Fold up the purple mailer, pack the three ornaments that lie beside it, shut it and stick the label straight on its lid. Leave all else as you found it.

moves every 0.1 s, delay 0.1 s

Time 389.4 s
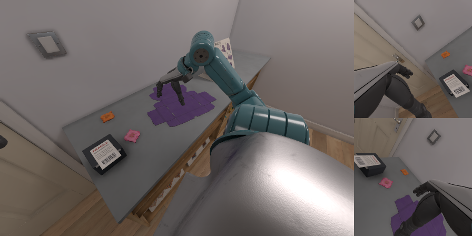C545 R492572352500600500414500552096t515488623i521606624m504606625e567571339 L424534280500600500586500448096t515512623i521394624m504394625e413499203 E441544

hold
E509503
E532510
E564520
E596531
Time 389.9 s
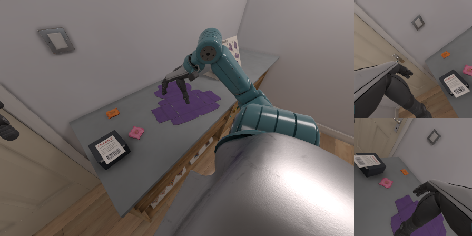C546 R501571353500600500418500558096t515488623i521606624m504606625e575570334 L427533286500600500582500442096t515512623i521394624m504394625e411498209 E445546

E622539
E636543
E637543
E624539
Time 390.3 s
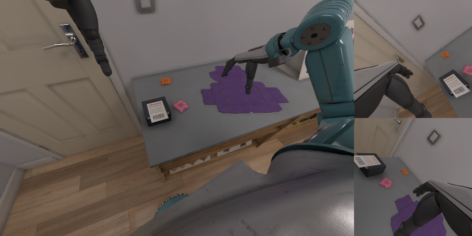C555 R562568337500600500458500591096t515488623i521606624m504606625e617567284 L465530316500600500542500409096t515512623i521394624m504394625e413495258 E475555

E599531
E564521
hold
hold
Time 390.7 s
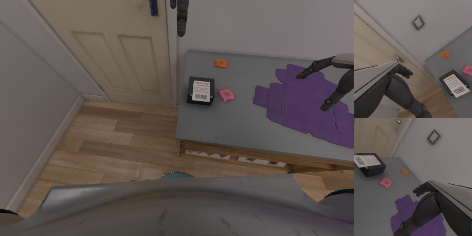C563 R599566305500600500498500600096t515488623i521606624m504606625e628564234 L502528324500600500503500400096t515512623i521394624m504394625e430493292 E498563

hold
hold
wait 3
B499498500
B498492498
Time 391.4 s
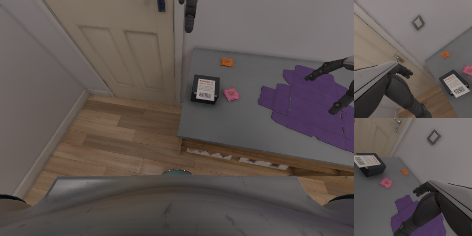C564 R601565303500600500500500600096t515488623i521606624m504606625e628564231 L504528325500600500500500400096t515512623i521394624m504394625e432492294 E500563

B497484497
B495476496
B493468494
B492462493
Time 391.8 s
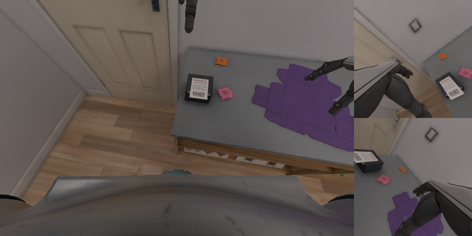C564 R601565303500600500500500600096t515488623i521606624m504606625e626564232 L504528325500600500500500400096t515512623i521394624m504394625e430492294 E500563

B491456492
B489451491
B488446490
B487441489
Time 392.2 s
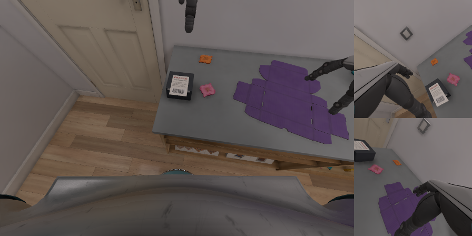C564 R601565303500600500500500600096t515488623i521606624m504606625e625564232 L504528325500600500500500400096t515512623i521394624m504394625e429492294 E500563

B486437488
B485434488
B485433487
B484432487
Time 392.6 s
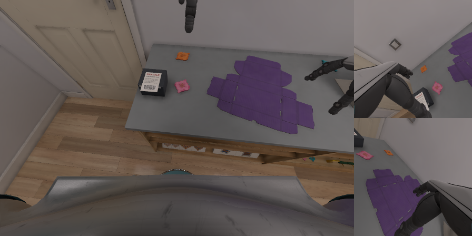C564 R601565303500600500500500600096t515488623i521606624m504606625e624564233 L504528325500600500500500400096t515512623i521394624m504394625e428492294 E500563

B484431487
B485431487
B485433488
B486435488
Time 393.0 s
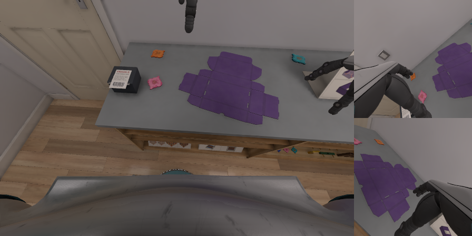C564 R601565303500600500500500600096t515488623i521606624m504606625e624564233 L504528325500600500500500400096t515512623i521394624m504394625e427492294 E500563

B486438488
B487442489
B488446490
B489451491
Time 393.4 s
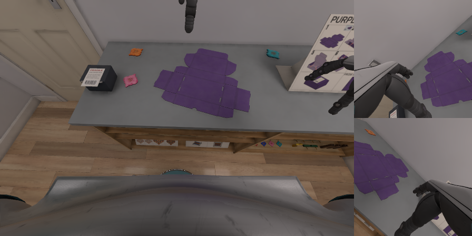C564 R601566303500600500500500600096t515488623i521606624m504606625e625564232 L504528325500600500500500400096t515512623i521394624m504394625e428492294 E500563

B491457492
B492464493
B494471495
B495478496
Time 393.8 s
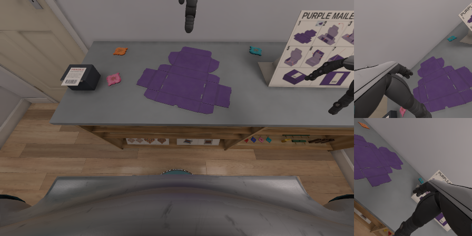C564 R601566303500600500500500600096t515488623i521606624m504606625e626564232 L504528325500600500500500400096t515512623i521394624m504394625e430492294 E500563

B497485497
B498492498
hold
hold
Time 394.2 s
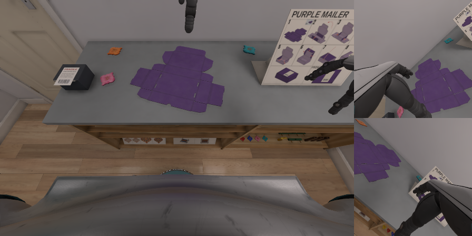C564 R601566303500600500500500600096t515488623i521606624m504606625e628564231 L504528325500600500500500400096t515512623i521394624m504394625e431492294 E500563

hold
hold
R498501502501499501500 L498502502m500501500
R486504515505496505500 L488514514503503499500t500496501i500505501m500505500
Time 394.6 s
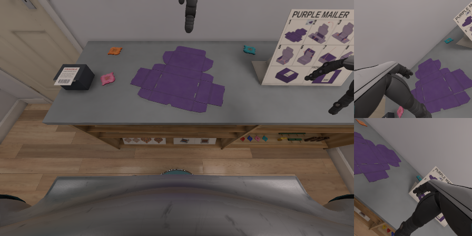C564 R601565303500600500500500600096t515488623i521606624m504606625e628564231 L504528325500600500500500400096t515512623i521394624m504394625e432492294 E500563

R473508529509492509500 L477526528506507499500
R467511536511490511500 L470533535507508498500t500496501i500505501m500505500
R466512536511489511500 L470534535507508498500t500493500i500506500m500505500
R465511536512489512500 L471534534507508498500m500505500
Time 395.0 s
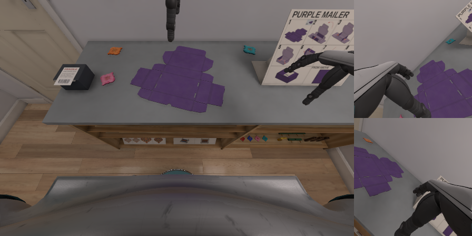C564 R589569315487599511489487599096t515488623i521606624m504606625e627567233 L495538336502600508491508401093t515508624i521400625m504399625e421500296 E500563

R465511537512489512500e495510508 L470534534507508498500t500495500i500504500m500505500e464528497
R465512538512489511500e485521521 L470534535507508498500t500495500i500504500m500505500
R465512538511489509500e479527528 L470533534507508498500t500494500i500505500m500505500
R462512540510489505500e478523535 L470534535507508498500t500494500m500505500
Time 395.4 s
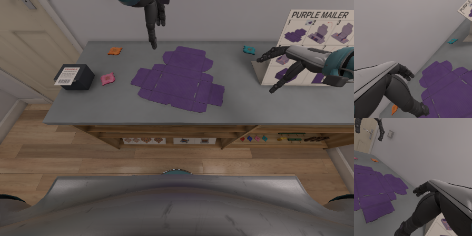C563 R574574331469592523477470593096t515488623i521606624m504606625e623572240 L482553351506598517480518404079t516500624i521407626m504406625e406512296 E500563

R462511540509489500500e478514538 L470533535507508498500t500494500i500505500m500505500
R462510539507489496500e475511542 L470533534508508498500t500495500i500505500m500505500
R461510539507489493500 L470533535508508498500t500495500i500505500m500505500
R461511540507489492500 L470534535507508498500t500495500i500505500m500505500
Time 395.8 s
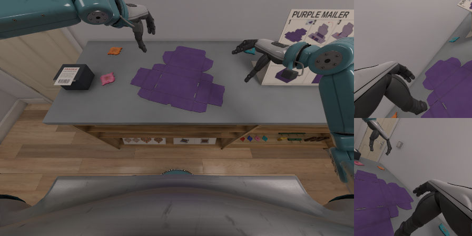C564 R559578347467590527462461584096t515488623i521606624m504606625e614579256 L470567366511596526469528409066t516493624i521413625m504412625e396525292 E500563

R461511540506489492500 L470534535507508498500t500495500i500505500m500505500
R461511539506489492500 L470534535507508498500t500495500i500505500m500505500
R464510537506490493500 L472532533507508498500t500496500i500505500m500505500e502512501
R477506524504493495500 L483519521505505499500t500496500i500505500m500505500e503505502
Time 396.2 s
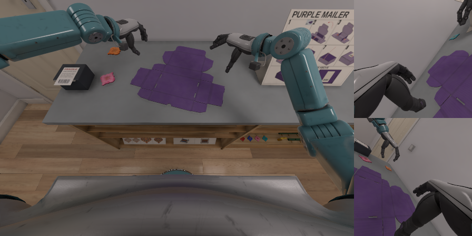C564 R543583364473592529445460573096t515488623i521606624m504606625e601579273 L458581381517593533459537417054t516487624i521419625m504418625e392534291 E500563

R491502509 L494505508t500496500i500505500m500505500e501501501
R499500500501500500500 Lt500496500i500505500m500505500e500501500
Lt500496500i500505500m500505500
Lt500496500i500505500m500505500
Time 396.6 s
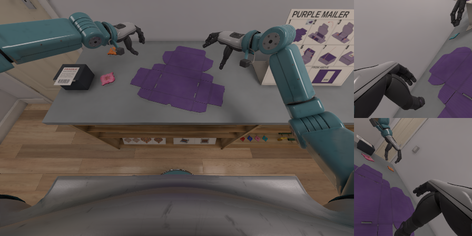C564 R539584368474591531441460570096t515488623i521606624m504606625e596579279 L455584385519592536457540419043t516483624i521425625m504424625e393535291 E500563

Lt500496500i500505500m500505500
Lt500496500i500505500m500505500
Lt500496500i500505500m500505500
Lt500496500i500505500m500505500
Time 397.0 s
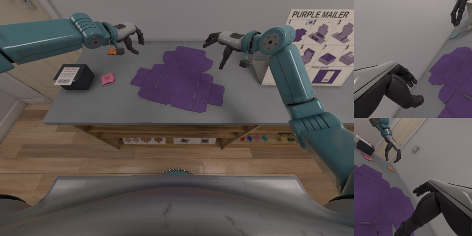C564 R539584368474591531441459570096t515488623i521606624m504606625e596579279 L455584385519592536457540419032t516478624i521431625m504430625e393536291 E500563

Lt500496500i500505500m500505500
Lt500496500i500505500m500505500
Lt499496500i500506500m500505500
Lt499496500i500506500m500505500
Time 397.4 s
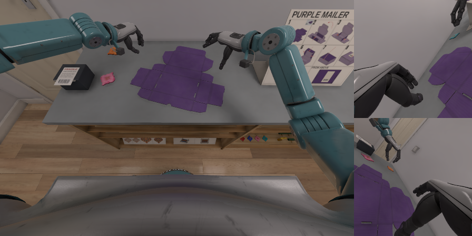C564 R539584368474591531441459570096t515488623i521606624m504606625e596579279 L455584385519592536457540419022t516474624i521438626m504437625e393536291 E500563

R500501500 L500501500t500495500i500506500m500505500
Re498496497 Lt500495500i500506500m500505500e503497499
R500501500e496491494 L500501500t500495500i500506500m500505500e505493499
Re496488493 Lt500495500i500506500m500505500e507491499
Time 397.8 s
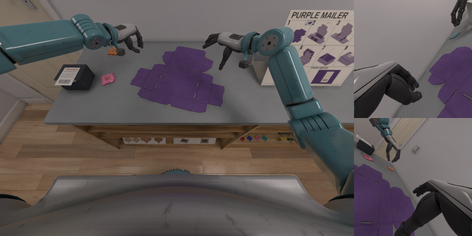C564 R539586369474591531441460570096t515488623i521606624m504606625e596580279 L455586385519592536457540419010t515468624i521445626m504443625e393537292 E500563

Re496488493 Lt500495500m500505500e507492499
R500501501e497489494 L500501501t500495500m500505500e506493499
R500499500e497492496 L500499500t500495500e504494499
Re499497498 Lt500495500e502498499
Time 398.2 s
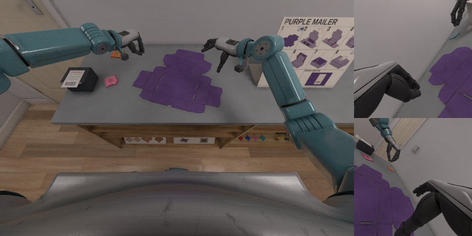C564 R539592372474591531441459570096t515488623i521606624m504606625e594581279 L455592388519592536457540419000t515463624i521449626m504448626e396539294 E500563

R500500500 Lt500495500
Lt501493498i500505498m500502499
Lt501487495i499509496m500504498
Lt501492496i499506497m500502498
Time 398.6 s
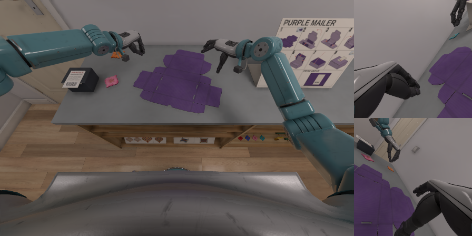C564 R539593372474591531441460570096t515488623i521606624m504606625e594581279 L455593388519592536457540419000t515459625i521449626m504450625e396540294 E500563

R500500500 Lt500497499i500503499m500500499
R500501501 L500501501i500503499
R501511504 L501509504495500501500t501498499i500503499
R502523507 L502518507489500503500e523489515
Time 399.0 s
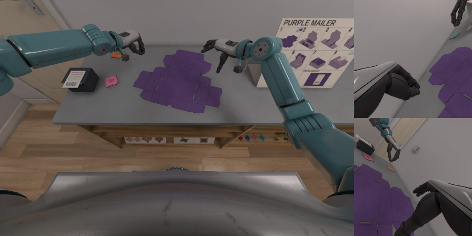C564 R539593372474591531441459570096t515488623i521606624m504606625e594581279 L455594389519592535457540419000t515459624i521449626m504450624e397540294 E500563

R503532510 L503524511487500504500e529502516
R503535511 L504534513488500504500t500497499
R502535511 L505540512i500502499
R503532510501500500500 L505540510505500498500
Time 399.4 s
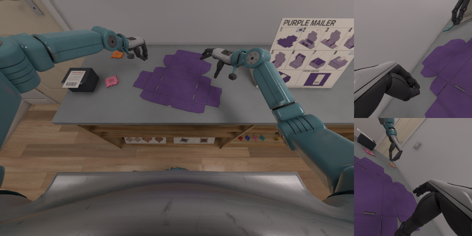C564 R540607376474591531441460570096t515488623i521606624m504606625e591583279 L456606393514597519455523413000t515459624i521449625m504451624e408541300 E500563

R502526507 L503535508514500496500
R501518503 L501530505515500496500
R500512501 L501525504511499497500
R501510500 L500520502
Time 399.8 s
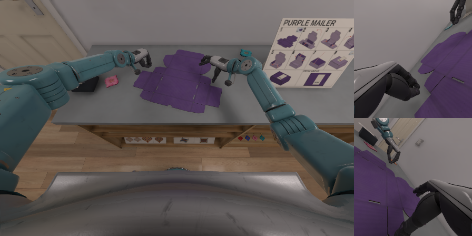C564 R541616379474591531441459570096t515488623i521606624m504606625e587585280 L458618396518593532456536418000t515459624i522449625m504451624e413557299 E500563

R500510500 L499516501
R500510500 L500514501501500500500
R500508500 L500512500
R500505500 L500507500i499503499
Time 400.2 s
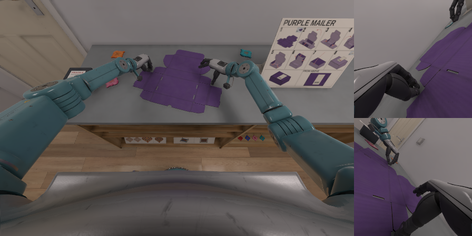C564 R541621379474591532441459570096t515488623i521606624m504606625e586586279 L458626397519591536458541419000t515458623i522449625m504450624e418567297 E500563

L500505499t501490497i499508497m500503499
Lt503480491i498516493m500507497
Lt504474486i498521490m501510495
R500502500 Lt503477488i498519491m501508496
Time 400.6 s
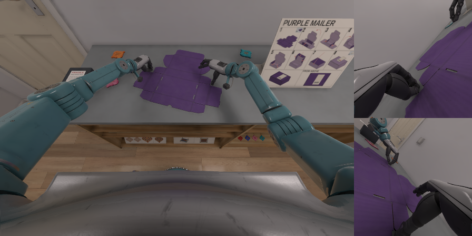C563 R541621379474591532441459570096t515488623i521606624m504606625e585586280 L458627397519591537458541419000t514455622i521449625m504451624e419568296 E500563

R501502498 L501501496500501500500t502486493i499513494m500505498
R502501495500501500500 L502498489500502500500t501495497i500508497m499502499
R502501491 L500498483500503501500t500503500i501502499m499499500
R500501488 L499498479500503500500t501496497i500507497m500501499e475471503
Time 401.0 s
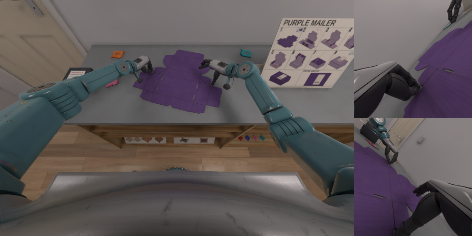C564 R541621378475591531441460570096t515489623i521606624m504606625e586586279 L458626394520591537457542420000t514455622i522449626m504451625e415567296 E500563

R500500487t501498499 L498500477t503483492i498514493m500505497e480464506
R500501487 L495501477499502500500t504475488i497519491m501508496e485466505
R499501485 L495501473499503500500i497518491m501508496
R498501483t501498500 L495501467499504500500i497518491
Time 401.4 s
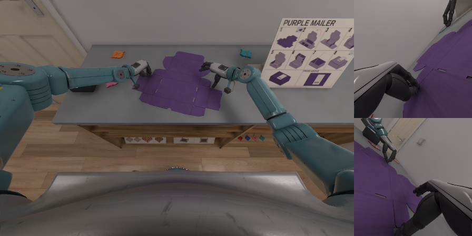C564 R541621373474591532442459570096t515489623i521606624m504606625e589589274 L457626385521591536454542422000t513453621i522450625m503452624e407554297 E500563

R498501480t502497500 L494501463499504500500
R498501479 L495502462499504500500i498519491e476488488
R498501479 L496502462499504500500e475494485
R497501479 L496502462499504500500e474498482
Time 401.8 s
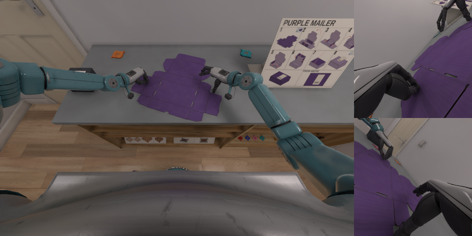C564 R541621365475591532442459570096t515487623i521606624m504606625e593591268 L455626372523591535451542424000t513452621i521451625m502451624e398546295 E500563

R497501479 L495502462499504500500t506478489i498519490e476499481
R497500479t501500500 L496502461499505500500t505484492i499515493m502506497e477500480
R498500479 L496502461500505500500t503491496i500509496m502504498e478502479
R498501479 L496502462500505500500t503499499i501504499m501501500e479502478
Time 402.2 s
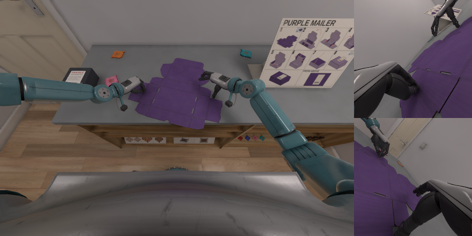C564 R539621356474591532442459570096t516487622i521606624m504606625e596593260 L453626356524591533447541426000t512452621i520451625m502451624e388544287 E500563

R497500482t500501500 L496502467499504500500t502505501i502500500m501499501e482503480
R497500485 L497502473499503500500t500505501m500499501e486505482
R498500488 L498502478499503500500t501501500i500502499m500501499e488505484
R498500489t499500500 L499502479499503500500t503489496i499509496m500505497
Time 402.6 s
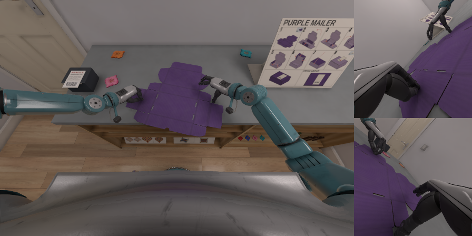C564 R538621348474591532442459570096t516488623i521606624m504606625e598595254 L451626341526591532443542429000t513455621i522451625m503450626e380545278 E500563

R499501492 L499502485t504479490i498516492m501509495
Lt505477488i497516491
Lt506478489m502509495
Li500514492
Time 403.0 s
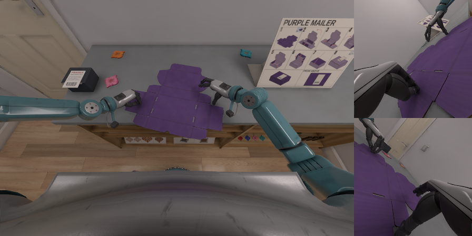C564 R538621345474591532442459570096t515488623i521606624m504606625e598595251 L451626335527591531442541430000t511452620i519455623m502450625e377545275 E500563

Lt507478490i499515492
Rt501500500 L500502501t507479490i499515492
hold
R499501501
Rt501500499 Lt505485492i499511494m503508496
Rt501499499 Lt504492496i500506498m503505498
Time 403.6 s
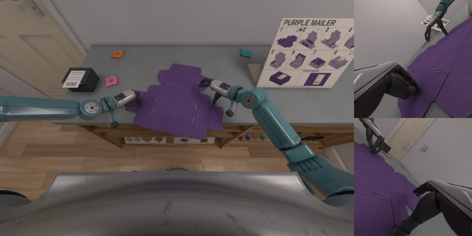C564 R538621345474591532442459570096t515488623i521606624m504606625e598595251 L451626335527591531442541430000t512451621i521454624m502450625e377545275 E500563

Rt501498499 Lt503500499i502501500m502502499
Rt500496498 Lt502506501i503497501m501501500
Li501497501m500501500
L500500501t500505501
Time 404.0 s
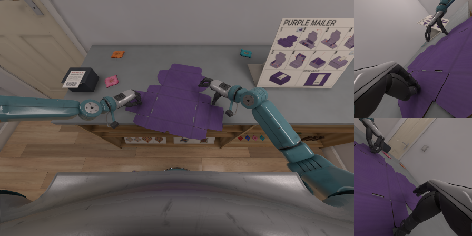C564 R538621345474591532442459570096t515486621i521606624m504606625e598595252 L450626335527591531442541430000t513453621i523453624m503449625e377545275 E500563

L500495501
L501492504t500504501
L502493512501498501500t500504501i501498501
L502497518501496501500m499500500
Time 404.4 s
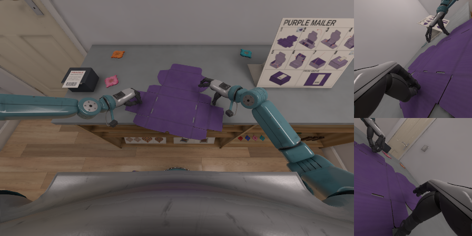C564 R538621345474591532442459570096t515484620i521606624m504606625e598595252 L451624336527591531442541430000t513455621i523451625m503450626e377544275 E500563

L502499521500495500500m500499500
L501500521500494500500
L502500521500494500500
L502500521500495500500t500499499i499502499m500501499
